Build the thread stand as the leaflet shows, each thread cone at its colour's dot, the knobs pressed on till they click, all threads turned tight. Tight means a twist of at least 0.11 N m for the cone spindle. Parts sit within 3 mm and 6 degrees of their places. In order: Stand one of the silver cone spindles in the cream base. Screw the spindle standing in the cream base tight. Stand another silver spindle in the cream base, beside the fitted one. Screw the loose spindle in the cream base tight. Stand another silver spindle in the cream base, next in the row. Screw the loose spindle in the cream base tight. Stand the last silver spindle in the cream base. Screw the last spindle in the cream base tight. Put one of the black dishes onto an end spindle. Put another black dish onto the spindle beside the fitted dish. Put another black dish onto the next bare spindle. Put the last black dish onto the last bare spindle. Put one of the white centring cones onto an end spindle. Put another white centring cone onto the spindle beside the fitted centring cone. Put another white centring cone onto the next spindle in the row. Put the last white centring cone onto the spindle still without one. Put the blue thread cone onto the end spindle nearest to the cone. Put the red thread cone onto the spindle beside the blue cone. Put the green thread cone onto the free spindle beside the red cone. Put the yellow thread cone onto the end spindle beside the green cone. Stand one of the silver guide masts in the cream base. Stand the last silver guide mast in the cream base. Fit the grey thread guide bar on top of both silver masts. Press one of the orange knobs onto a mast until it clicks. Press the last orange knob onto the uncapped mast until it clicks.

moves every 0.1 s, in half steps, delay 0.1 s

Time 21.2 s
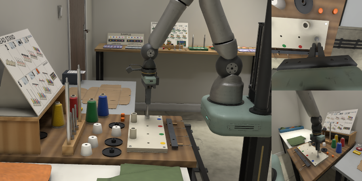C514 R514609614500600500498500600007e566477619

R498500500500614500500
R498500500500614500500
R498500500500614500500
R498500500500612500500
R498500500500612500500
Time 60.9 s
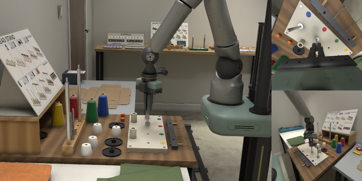C514 R514609591500600500569500428007e569479593

R500500500500566500508
hold
hold
hold
hold
R500502500500452500500
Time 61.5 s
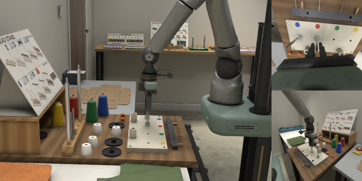C514 R514609591500600500515500401015e570480589

R500502500500402500500
R500500502500388500500
R500498500500388500500
R500498500500386500500
R500500500500386500500
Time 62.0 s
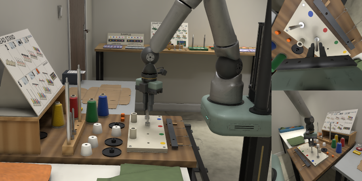C514 R514610591500600500582500442015e569479595

R500500500500388500500
R500500500500388500500
R500500500500386500500
R500500500500386500500
R500500500500388500500
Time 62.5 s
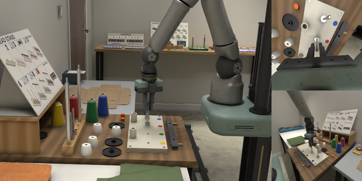C514 R514610591500600500589500546015e567478602

R500500500500388500500
R500500500500386500500
R500500500500386498500
R500500500500388498500
R500502500500388500500
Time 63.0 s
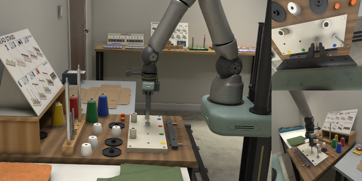C514 R514609591500600500499500600015e565478609

R500500500500388500500
R500500500500388500500
R500500500500386500500
R500500500500386500500
R500500500500386500500
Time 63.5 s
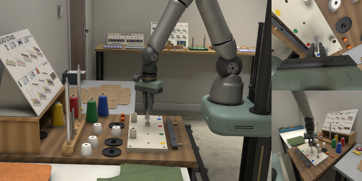C514 R514610591500600500411500545015e562478615

R500500500500388500500
R500500500500388500500
R500500500500388500500
R500500500500386500500
R500500500500386500500
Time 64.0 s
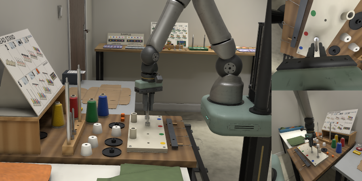C514 R514609591500600500419500442015e560480623

R500500500500388500500
R500500502500388500500
R500502500500388500500
R500500500500396500485e488512532
R500500500500434498500
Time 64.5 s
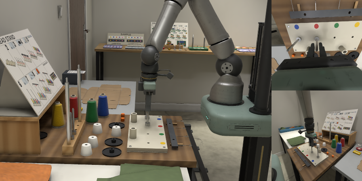C514 R514609592500600500503500400015e557482633

R500500500
hold
hold
R500500500500500500500
hold
hold
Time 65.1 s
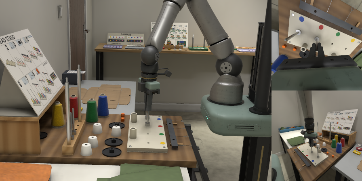C514 R514609591500600500542500409007e555483635

R500500500500550500500
R500502500500598500500
R500502500500612500500
R500502500500612500500
R500502500500614500500
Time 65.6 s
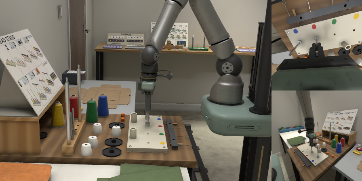C514 R514610592500600500474500403007e558481630

R500502500500614500500
R500502498500612500500
R500502498500612500500
R500502498500614500500
R500502498500614500500
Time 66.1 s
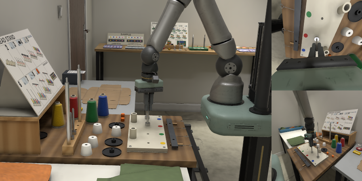C514 R514610592500600500405500468007e561479620

R498502498500612500500
R498502498500612500500
R498502498500614500500
R498502498500614500500
R498502498500612500500
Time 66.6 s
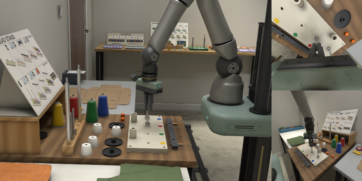C514 R514610592500600500436500577007e563478613

R498502498500612500500
R496502500500614500500
R496502500500614500500
R496502500500612500500
R496502500500614500500
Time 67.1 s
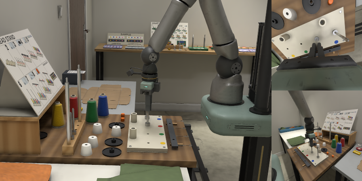C514 R514610591500600500529500596007e565478606

R498502500500614500500
R498502500500612500500
R498502500500612500500
R498502502500614500500
R498502502500614500500
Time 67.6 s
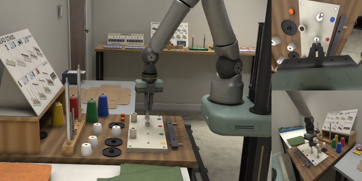C514 R514610591500600500600500508007e567478599

R498502502500614500500
R500502502500614500500
R500502502500612500500
R500502500500612500500
R500502500500606500510
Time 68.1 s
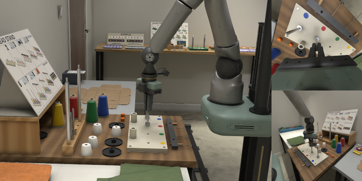C514 R514610591500600500553500415007e569479592

R500502500500566500508e508508472
hold
hold
hold
hold
R500500500500452500500
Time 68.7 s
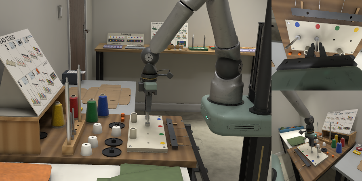C514 R514610592500600500515500401015e571481586

R500500500500404500500
R500500502500388500500
R500500500500386500500
R500500500500386500500
R500498500500386500500
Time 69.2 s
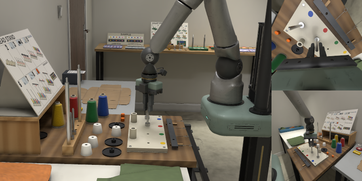C514 R514610592500600500582500442015e569479593

R500498500500386500500
R500500500500388500500
R500500500500388500500
R500500500500386500500
R500500500500386500500
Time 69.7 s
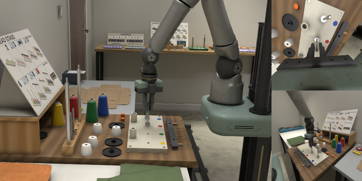C514 R514610592500600500589500546015e567478601

R500500500500388500500
R500500500500388500500
R500500500500386498500
R500500500500386498500
R500502500500388500500
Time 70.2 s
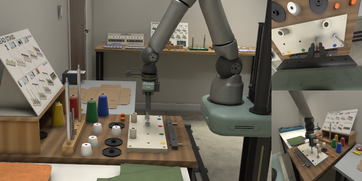C514 R514610591500600500499500600015e565478607

R500500500500388500500
R500500500500388500500
R500500500500388500500
R500500500500386500500
R500500500500386500500
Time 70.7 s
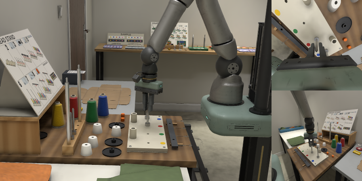C514 R514610591500600500411500546015e563478614

R500500500500386500500
R500500500500386500500
R500500500500388500500
R500500500500388500500
R500500500500388500500
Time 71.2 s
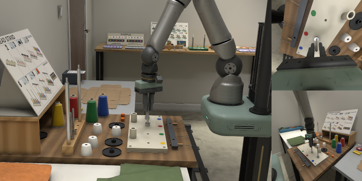C514 R514610591500600500419500442015e560479621

R500502500500386500500
R500502500500386500500
R500500500500388500500
R500500500500396500485
R500500500500436500500
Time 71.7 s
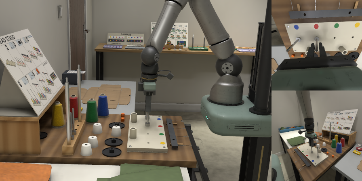C514 R514610591500600500514500401015e557482631

R500500500500478500500
hold
hold
hold
R500500500500550500500
R500500500500598500500
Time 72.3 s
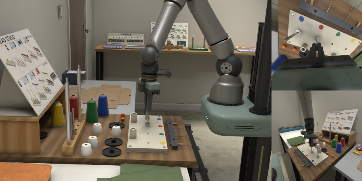C514 R514610591500600500542500409007e556483634

R500500500500612500500
R500500500500612500500
R500500500500614500500
R500500500500614500500
R500500498500612500500
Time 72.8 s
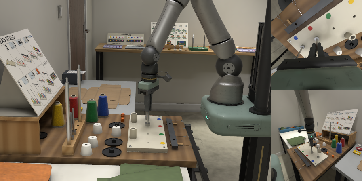C514 R514610592500600500444500417007e559480624

R500500498500614500500
R500500498500614500500
R500500498500612500500
R498500498498612500500
R498500498498614500500
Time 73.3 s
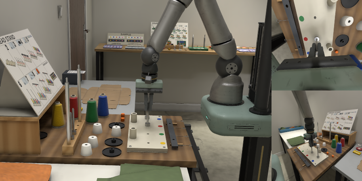C514 R514610592500600501401500511007e562479616

R498500498500614500500
R498500498500612500500
R498500498500612500500
R496500498500612500500
R496500500500614500500
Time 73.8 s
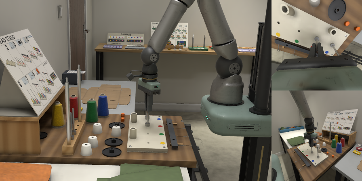C514 R514610592500600500464500593007e564478610

R496500500500614500500
R496500500500612500500
R496500500500614500500
R496500500500614500500
R498500500500612500500
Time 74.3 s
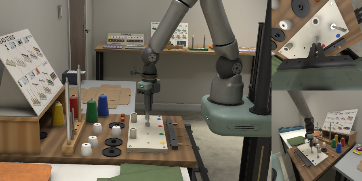C514 R514610591500600500567500574007e566478603

R498500502500612500500
R498500502500614500500
R498500502500614500500
R498500502502612500500
R500500502502614500500
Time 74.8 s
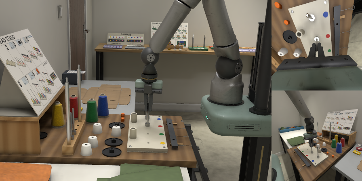C514 R514610591500600499597500475007e568479596

R500500502500614500500
R500500502500612500500
R500500500500606500510
R500500500500566500508
R500500500500522500500
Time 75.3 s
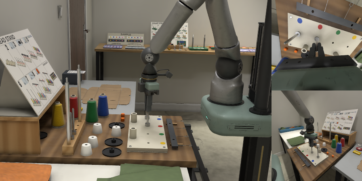C514 R514610591500600500525500403013e570481588

hold
R500502500
hold
hold
hold
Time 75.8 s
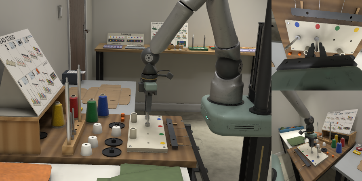C514 R514610591500600500515500401015e570481587

R500504500500482502503
R500510500498460508510
R500514500496440512500
R500514500494424514506
R500514500490416514500
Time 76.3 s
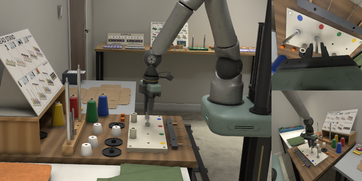C514 R514613591494600496549500413031e569480591

R500514500486414512500
R500512502486414510500
R500510500486414508500
R500510500484412504500
R500512500484412502500
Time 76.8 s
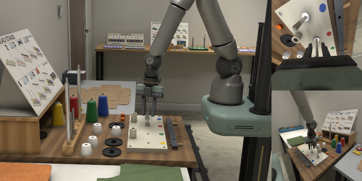C514 R514616591495597478597500477031e561480608

R500512500484412500500
R500512500486410498500
R500514500490408496500
R500514500494408496500
R500514500498408498500
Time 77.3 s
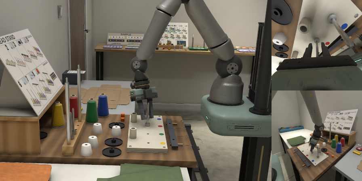C514 R514620591521594472580500560031e549486616

R500516500500410498500
R500516500500416500500
R500516502500428500500
R500516500500454500500
R500516498500478500500
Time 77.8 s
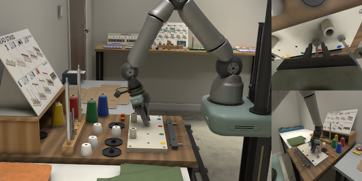C514 R514624592536593494516500599031e540493612

R500510500
R500504500500500500483
R500500500
hold
hold
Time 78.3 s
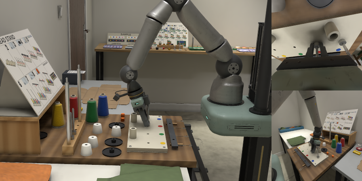C514 R514626592536593496510500599021e538495611

hold
R500500500500500500492
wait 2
R500500500500516500500
R500500500500532500500
R500500500500540500500
R500500500500540500500
R500500500500540500500
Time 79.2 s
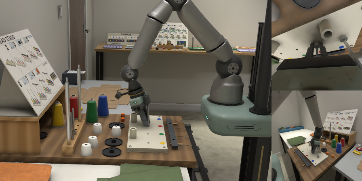C514 R514626592534593488533500595021e539494612

R500500500500538500500
R500498498502530500500
R500498500502522500500
R500498498500516500500
R500500498498510500500
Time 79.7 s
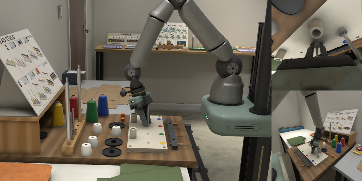C514 R514626592530593480556500583021e540493614

hold
R500500498500502500500
hold
hold
R500500498500502500513
hold
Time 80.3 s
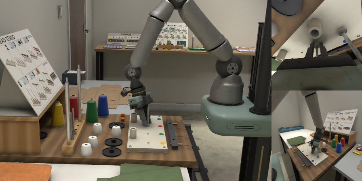C514 R514626592529593479559500581021e541493615

R500500500
hold
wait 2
R500474500
R500446500
R502424500
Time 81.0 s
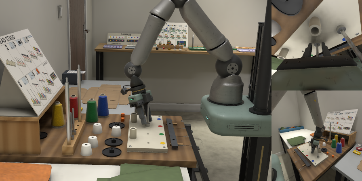C514 R514622591529593479560500580034e542491615

R500410500500498500500
R496402500502492500500
R490400500502482502500
R472404494504466508500
R452412483506452512500
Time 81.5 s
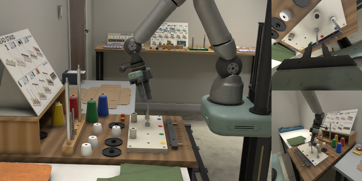C514 R513599591529594481554500584034e559480615

R432430471506440516500
R415448463506432518495
R405468457504428520500
R401484453500428520500
R401494449496432520500
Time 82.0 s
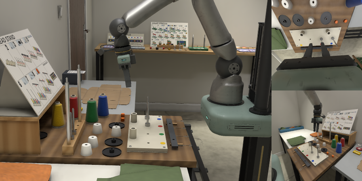C514 R490581582516599501492500600029e558481610

R399502446494436520497
R399512446494444516500
R401518447494454512500
R403524447496472508500
R407528447498490504500
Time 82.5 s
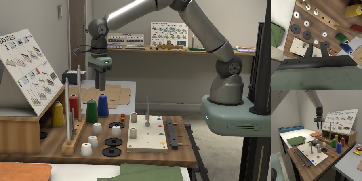C514 R463582567502600501443500582026e541493605

R411538447498498502500
R417544453
R438542467
R462538481
R484522492
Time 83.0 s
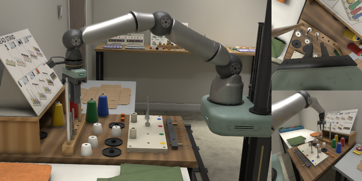C514 R442592556501600500441500580026e523519594

R494508498
hold
R500502500
hold
hold
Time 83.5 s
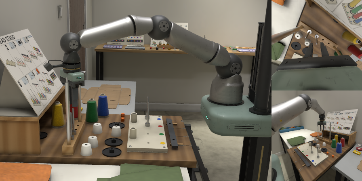C514 R441594555500600500441500581026e521522593

R500514500
R500530500
R500540500
R500542500
R500538500
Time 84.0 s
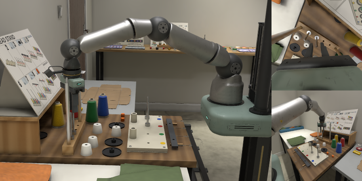C514 R441601555500600500441500581026e521524593

R500530500
R500516500
hold
hold
R500500500500500500474
hold
